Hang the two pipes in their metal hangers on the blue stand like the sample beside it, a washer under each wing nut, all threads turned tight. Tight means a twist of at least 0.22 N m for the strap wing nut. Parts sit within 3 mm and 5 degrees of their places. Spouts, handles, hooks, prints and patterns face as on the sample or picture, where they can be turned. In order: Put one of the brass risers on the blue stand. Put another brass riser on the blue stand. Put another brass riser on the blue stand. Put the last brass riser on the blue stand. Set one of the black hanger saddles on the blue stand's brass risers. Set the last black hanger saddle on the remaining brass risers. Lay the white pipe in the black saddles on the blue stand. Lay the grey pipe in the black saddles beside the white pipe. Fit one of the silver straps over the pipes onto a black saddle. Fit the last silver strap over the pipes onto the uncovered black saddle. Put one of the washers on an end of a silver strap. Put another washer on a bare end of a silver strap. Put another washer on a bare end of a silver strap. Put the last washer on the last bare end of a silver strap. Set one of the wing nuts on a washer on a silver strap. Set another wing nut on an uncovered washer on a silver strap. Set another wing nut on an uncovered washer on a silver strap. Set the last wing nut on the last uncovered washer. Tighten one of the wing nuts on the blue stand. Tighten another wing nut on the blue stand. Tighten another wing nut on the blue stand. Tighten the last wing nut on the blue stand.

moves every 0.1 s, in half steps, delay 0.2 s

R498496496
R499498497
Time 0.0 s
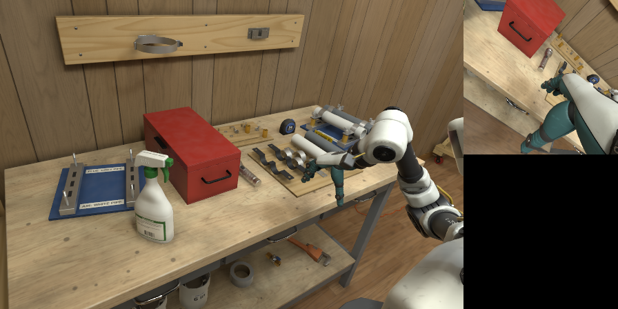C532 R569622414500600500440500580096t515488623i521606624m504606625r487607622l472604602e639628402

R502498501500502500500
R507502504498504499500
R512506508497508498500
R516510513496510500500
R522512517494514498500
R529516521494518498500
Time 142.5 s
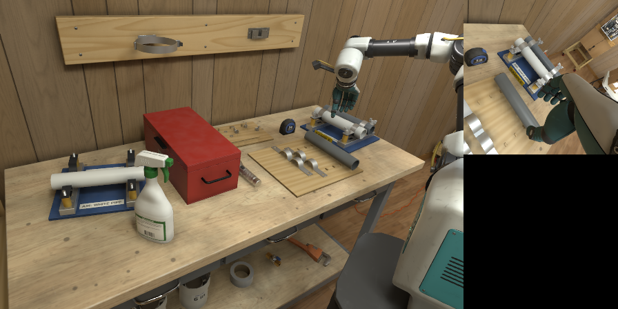C532 R603607514500600500552500585056t515511624i521582625m504582625r487583622l472585610e655536453

hold
hold
hold
hold
hold
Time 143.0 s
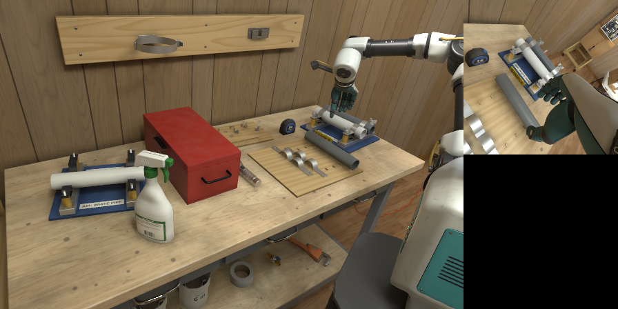C532 R601608514500600500552500585056t515511624i521582625m504582625r487583622l472585610e655537454

R507508507500510500500
R516524520500522500500
R527552536500534500500
R533576545500542500500
R535600546500546500500
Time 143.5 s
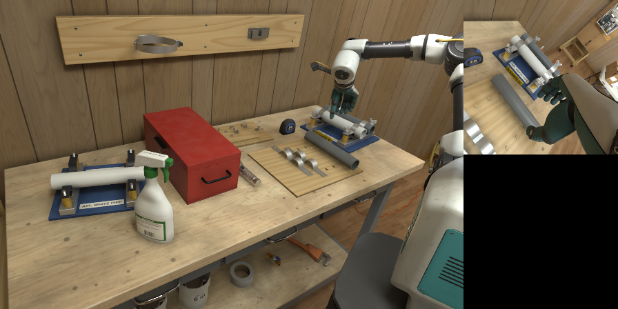C532 R604611517500600500560500580056t515511624i521582625m504582625r487583622l472585610e654538455

R532610542501542498500
R524612532501532498500
R516602520500522500500
R509578508502512501500
R506552502
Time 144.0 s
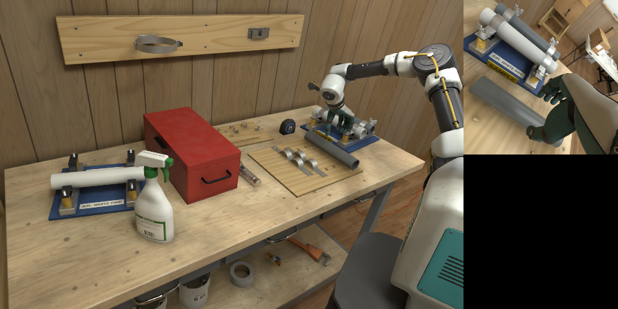C532 R611636527500600499582500557056t515511624i521582625m504582625r487583622l472585610e643549465

R504524498
hold
R499496497
hold
R499496497
R502506497500502500500
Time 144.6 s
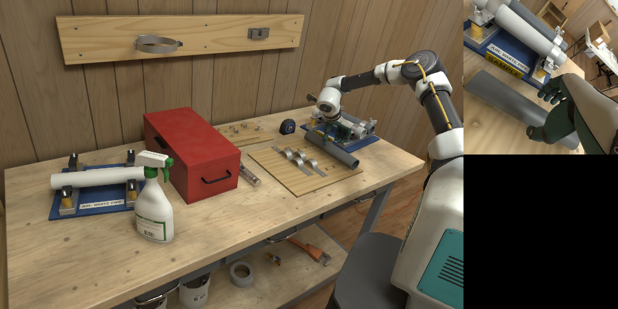C532 R612646528500600500584500554056t515511624i521582625m504582625r487583622l472585610e639554468

R505524496
R507536497
R504538498
R502526497
hold
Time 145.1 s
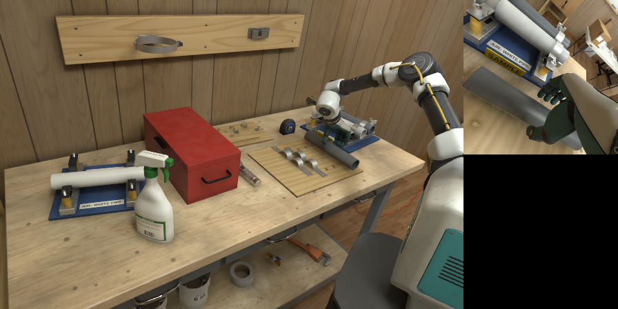C532 R612650528500600500585500553056t515511624i521582625m504582625r487583622l472585610e637556469

hold
R499496497
Rt500505500i500495500m500495500r500495500l500496500
hold
Rt500505500i500495500m500495500r500495500
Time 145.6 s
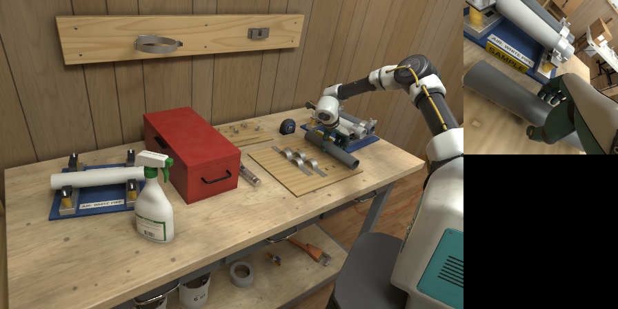C532 R612654528500600500585500553056t515511624i521582625m504582625r487583622l472585610e636558469

Rt500504500i500495500m500495500r500495500l500497500
Rt500504500i500495500m500495500r500495500l500497500
Rt500501500i500499500m501500500r500494500l500493500
Rt501512498i500495499m500498499r500499500l500494500
R500496496t502523495i500490498m500496498r500497499
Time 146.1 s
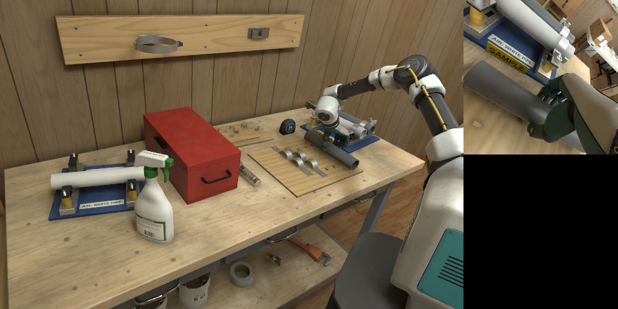C532 R612654528500600500585500553045t515516625i521575626m504576626r487575622l472579610e636558469

Rt502530492i500486497m500493498r500496499
Rt502527493i500485497
Rt502528492i500483496m500490498l500497500
hold
Rt501528493
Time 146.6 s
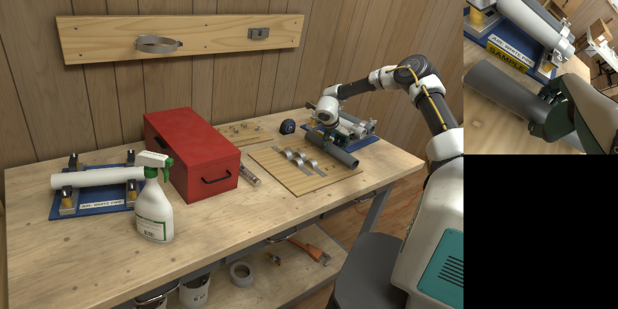C532 R612654528500600500585500553042t516519624i521575625m504575625r487575622l472572610e636558469

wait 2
R499476497
R500450496
R500414493503498499500
R498388489506494502500
R493368481512486503500
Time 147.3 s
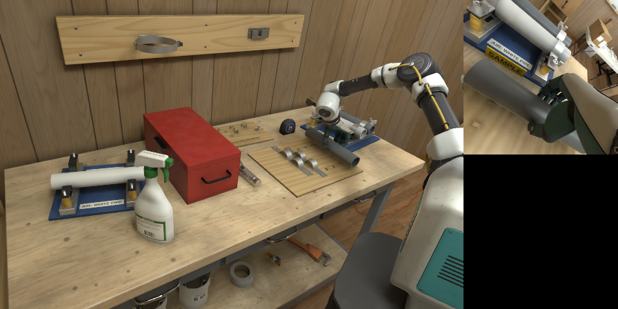C532 R612649528500600500585500553042t516518624i521575625m504575625r487575622l472571610e637556469

R490358475518478502500
R488358466525472502500
R484362461531466501500
R482374455533460500500
R480388454534460498500
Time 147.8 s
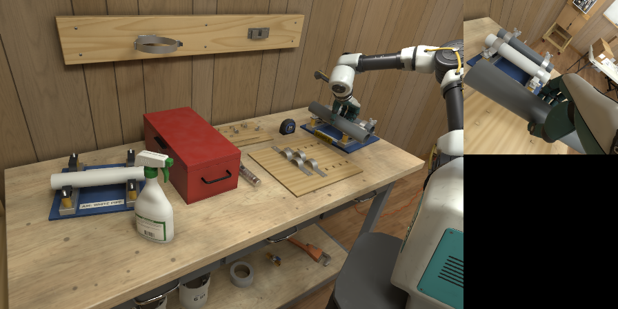C532 R610618524497599514575493566042t516518624i521575625m504575625r487575622l472571610e653544460

R483416460530468498500
R487444472523476498500
R493472486513488499500
hold
hold
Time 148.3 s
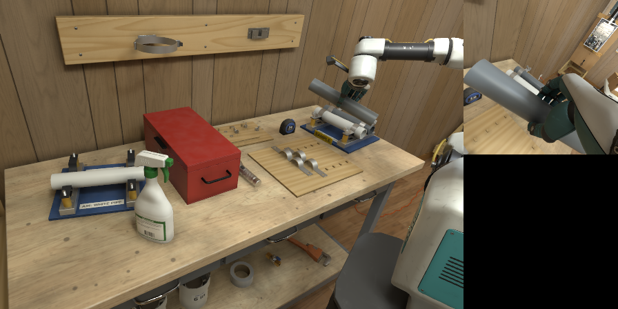C532 R606597516492593536555474580042t516518624i521574625m504575625r487575622l472571610e667539450

R499496497500500500500
hold
Rt500529492i499484497m501492498r501495499 B502501502
B506504508
B513508517
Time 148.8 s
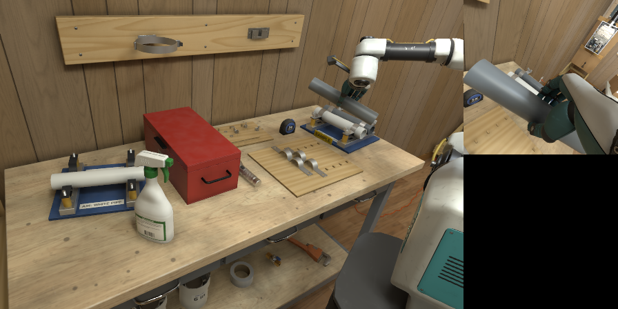C532 R606596516492593537554473580042t516518624i521574625m504575625r487575622l472571610e668540450

B520513526
B527517535
B533521543
B538524550
B543528556
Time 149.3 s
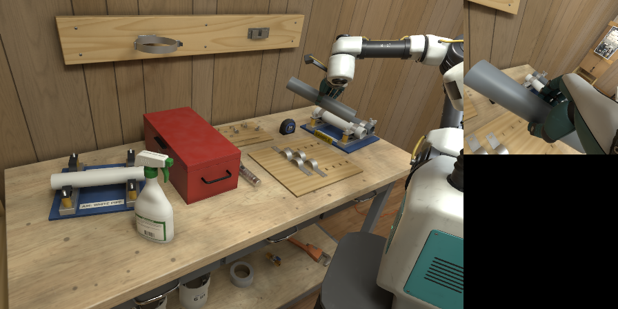C532 R581596515488593536547473584042t515518624i521574626m504575625r488575622l472571610e651539454

B546530560
B548532564
B549534566
B550534566
B550534566
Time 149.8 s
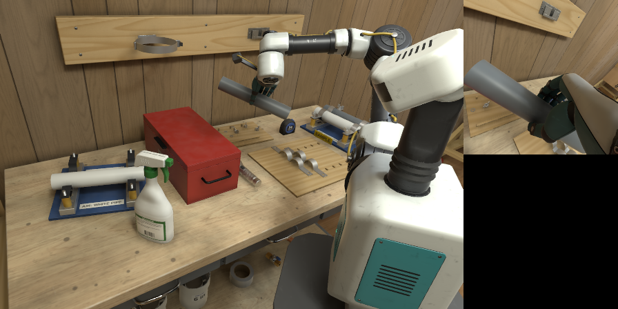C532 R518597504481593532528474592042t515518624i521574626m504575625r488575622l472571610e603539459

B548532564
B546531562
B543528557
B539526551
B533522544
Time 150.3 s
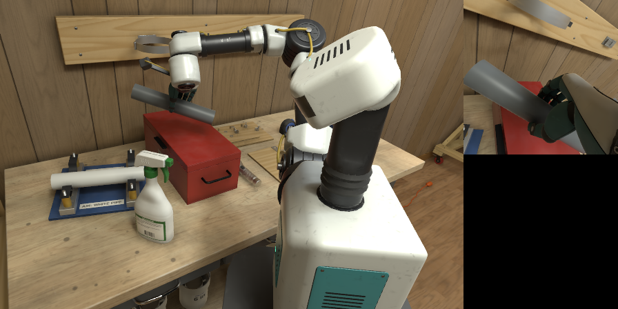C532 R455597476474593527506473596042t515518624i521574626m504575625r488575622l472571610e547539452

B527518536
B521513528
B515509519
R504496500 B508505510
hold
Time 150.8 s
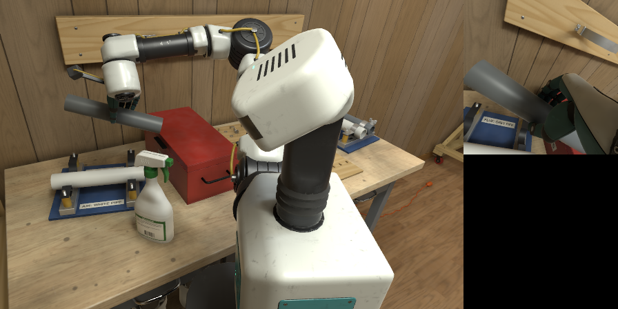C532 R421596452471593523492473596042t515518624i521574626m504575625r488575622l472571610e513540442

hold
hold
hold
hold
hold
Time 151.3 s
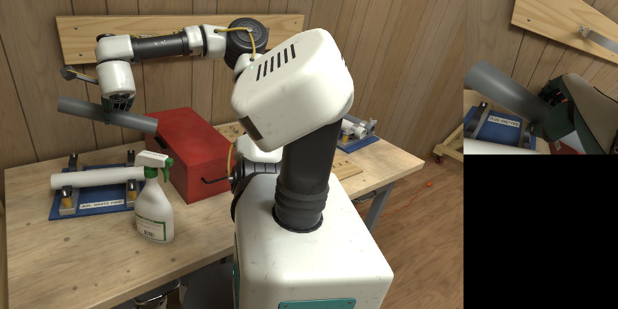C532 R419596451470593523491474596042t515518624i521574626m504575625r488575622l472571610e509540439

hold
hold
R501498498
R489508502495496492500
R475524510491492485500
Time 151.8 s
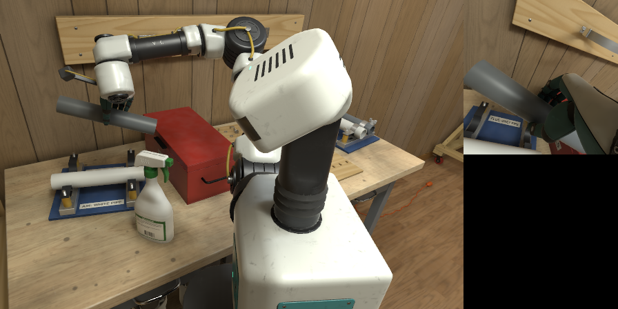C532 R419597451470593523491473596042t515518624i521574626m504575625r488575622l472571610e509539439

R456550520486488474500
R446576525482486469500
R443598525480484468500
R450610522481486471500
R465612518485490479500
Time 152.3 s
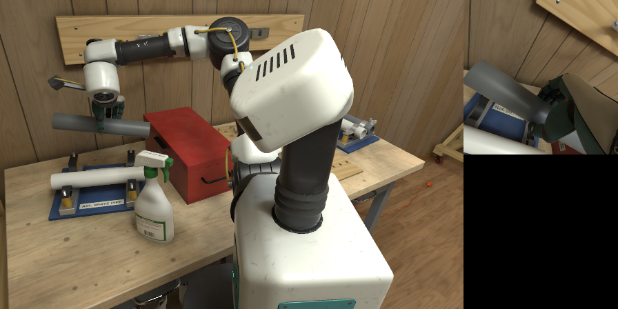C532 R411609455486598511480486597042t515518624i521574626m504575625r488575622l472571610e500540437

R479602510490492486500
R491578503
R497552501497498498500
R501524498
hold
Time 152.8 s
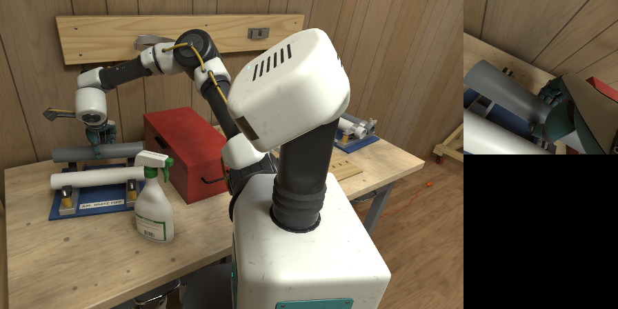C532 R404634458500600500472500596042t515518624i521574626m504575625r488575622l472571610e483547435

R502496497
hold
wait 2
R501504498501498498500
R498512499
R500516500501498498500
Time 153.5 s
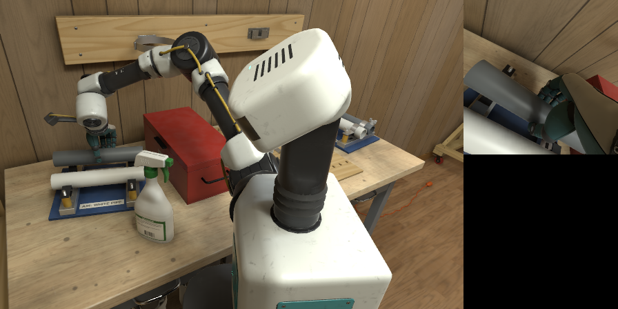C532 R404636458500600500472500596042t515518624i521574626m504575625r488575622l472571610e482549435

R501514498
R504518498
R504524498
R504526498
R501520498
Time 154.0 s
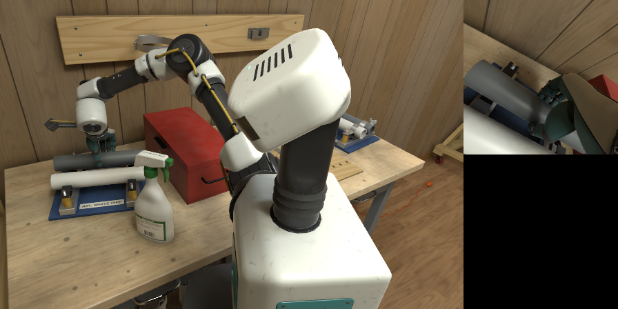C532 R403640458501600500471500596042t515518624i521574626m504575625r488575622l472571610e479550434

R501510498
hold
hold
R503500499t500515497i500492498m500496499r500498499
Rt499500500i500500501m500499500r500500501
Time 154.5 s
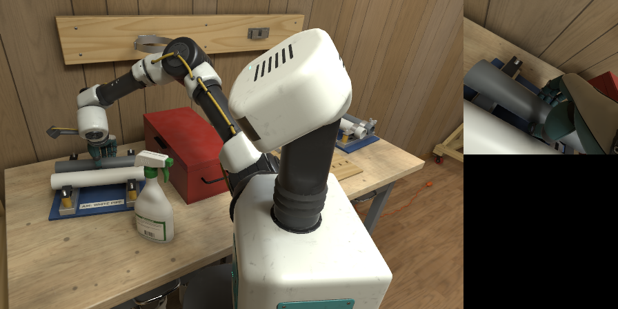C532 R403645458501600500471500596042t515518624i521574626m504575625r488575622l472571610e477552434

Rt500498500i500502500m500502500r500502500l500502500
Rt500497500i500504500m500505500r500504500l500505500
Rt500496500i500505499m500506500r500506500l500512500
Rt500497500m500503500r500504500l500509500
Rt500499500l500506499
Rt500501500
R502486497
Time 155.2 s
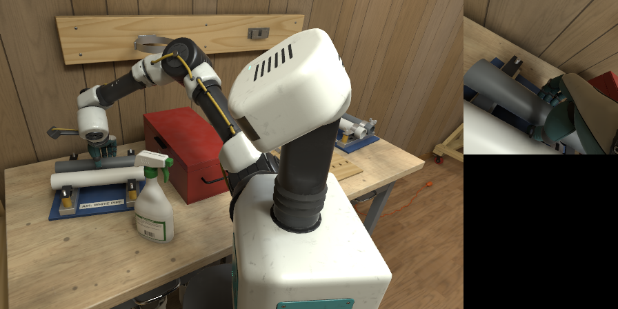C532 R403646458501600500471500596052t515513624i521580625m504580625r488580622l472581610e477552434

R502468497i500499500
R505440496
R509412494
R518392488
R531382477
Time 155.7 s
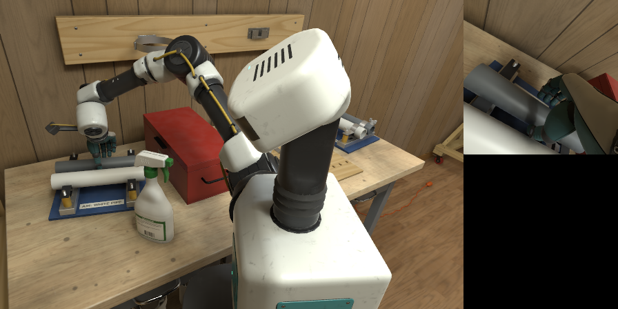C532 R403640458501600500471500596051t515513624i521580625m504580625r488581622l472583609e479550434

R541386469
R549398465499500502500
R545420467
R539444473
R525468483
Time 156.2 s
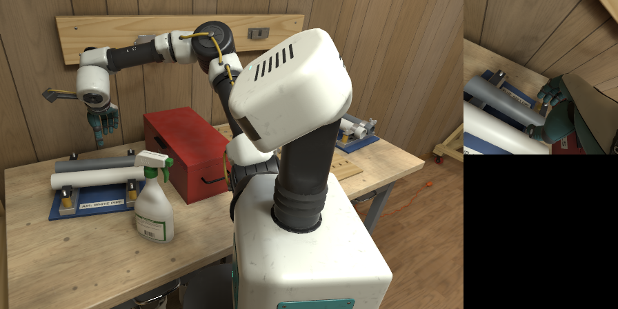C532 R411615453500600500471500596051t515513624i521580625m504580625r488581622l472583609e494542437

R511486490
hold
hold
hold
hold
